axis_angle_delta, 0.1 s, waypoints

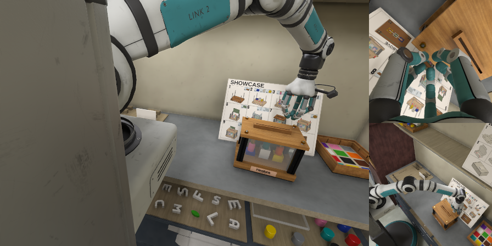R 600 -471 218, 0 0 -100, 15 99 0, 20, tips 0 -18 146, 17 -6 146, 11 14 146, -10 15 146, -17 -5 146. Base. Camera -133 -192 486, 86 20 -46, 25 -97 6

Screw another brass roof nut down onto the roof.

position: -0.2 -2.5 -2.6; rotation: 0.00 -0.01 1.00 41.5; gripper: 2.0; thumb: 0.0 0.0 0.0; index: -0.1 0.0 0.0; middle: 0.0 0.0 0.0; ring: 0.0 0.0 0.0; little: 0.1 0.1 0.0
base: 0.0 0.0 0.0
